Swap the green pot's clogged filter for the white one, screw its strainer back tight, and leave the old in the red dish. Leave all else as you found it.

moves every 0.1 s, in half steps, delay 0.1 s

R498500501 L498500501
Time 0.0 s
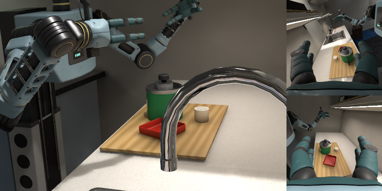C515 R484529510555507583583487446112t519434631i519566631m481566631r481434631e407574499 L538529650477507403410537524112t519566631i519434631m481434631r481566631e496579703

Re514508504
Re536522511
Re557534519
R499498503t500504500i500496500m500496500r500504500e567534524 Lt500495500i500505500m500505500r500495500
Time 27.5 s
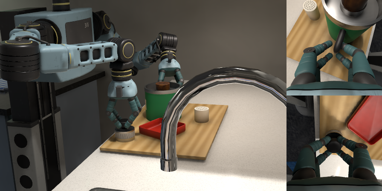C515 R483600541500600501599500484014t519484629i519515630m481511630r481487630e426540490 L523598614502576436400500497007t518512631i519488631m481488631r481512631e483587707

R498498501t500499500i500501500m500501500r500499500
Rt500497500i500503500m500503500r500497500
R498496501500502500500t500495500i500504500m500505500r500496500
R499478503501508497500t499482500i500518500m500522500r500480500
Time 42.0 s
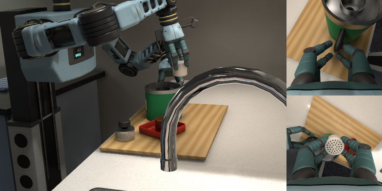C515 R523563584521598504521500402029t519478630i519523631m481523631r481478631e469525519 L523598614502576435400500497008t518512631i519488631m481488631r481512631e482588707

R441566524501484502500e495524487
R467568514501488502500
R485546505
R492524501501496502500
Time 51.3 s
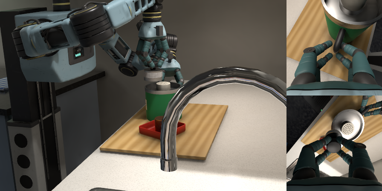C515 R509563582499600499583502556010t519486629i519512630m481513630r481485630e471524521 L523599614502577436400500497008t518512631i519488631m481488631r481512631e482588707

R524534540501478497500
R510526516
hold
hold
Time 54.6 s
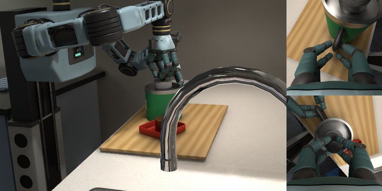C515 R514575588500600500551500414010t519486629i519512630m481512630r481485630e473526524 L523599614502576436400500497007t519511632i519488631m481488631r481512631e482587707

R498504501500638500500i501471481m501471483r501530482
R498504501500638500500i501471481m501471483r501530482e496484501
R498504501500640500500i501471482m501471483r501530482
R498504501500640500500i501471482m501471483r501530482
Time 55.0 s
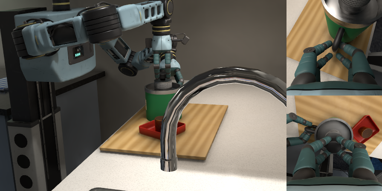C515 R514575588500600500475500403010t519486629i519512630m481512630r481485630e472523524 L523598614502576436400500497007t518511631i519488631m481488631r481512631e482588707

R498504501500640500500i501471482m501471483r501530482
R500504500500640500500i501471482m501471483r501530482
R500504500500640500500i501471482m501471483r501530482
R499504498500638500500i501471482m501471483r501530482
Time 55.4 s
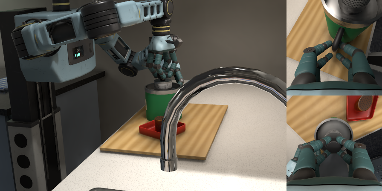C515 R514575588500600500413500450010t519486629i519512630m481512630r481485630e472521524 L522598614502576436400500497007t518511631i519488631m481488631r481512631e482588707

R499504498500638500500i501471482m501471483r501530482
R499506498500640500500i501471482m501471483r501530482e495478504
R499506498500640500500i501471482m501471483r501530482
R499504498500640500500i501471482m502471483r501530482
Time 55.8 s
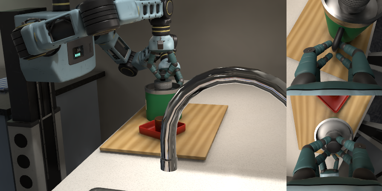C515 R514575588500600501404500527010t519486629i519512630m481512630r481485630e471518525 L523598614502576436400500497007t518511631i519488631m481488631r481512631e482588707

R499504498500640500500i502471482m502471483r502530482
R501506497500640500500i502471482m502471483r502530482 Lt501501500
R499506496500640500500i502471482m502471483r502530482
R499506496501638502500i502471482m502471483r502530482
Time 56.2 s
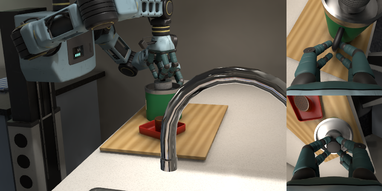C515 R514575588500600500452500588010t519486629i519512630m481512630r481485630e470514526 L523598614502576436400500497008t519512631i519488631m481488631r481512631e482588707

R499506496501632502500t499517493i502471482m502471483r502530482
R499504496501594502500i502471482m502471483r502530482 Lt499500500
R499504496498554501500i502471482m502471483r502530482
Ri502471482m502471483r502530482
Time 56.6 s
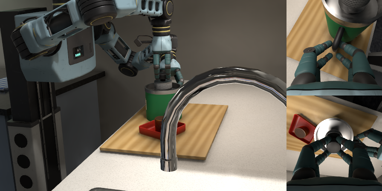C515 R514575588500600500516500599010t519486629i519512630m481512630r481485630e469512526 L523598614502576435400500497008t519512631i519488631m481488631r481512631e482588707

R497504497500506500500i502471481m502471483r502530481
Ri502471481m502471483r502531481
Ri502471482m502471483r502530481
Rt499509497i501484493m501485493r501517493
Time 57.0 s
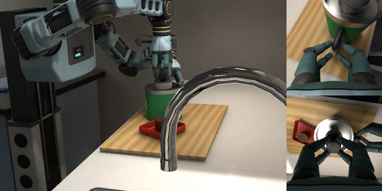C515 R514575588500600500521500598010t519486629i519512630m481512630r481485630e469512526 L523598614502576436400500497008t518512631i519488631m481488631r481512631e482588707

R497500497t500499500i500499500m500499500r500499500
Rt500498500i500502500m500502500r500498500
R497500497t500496500i500503500m500503500r500496500
R497500497500486500500t500493500i500509500m500509500r500493500
R497500497500460500500t499491501i500511500m500511500r500491501
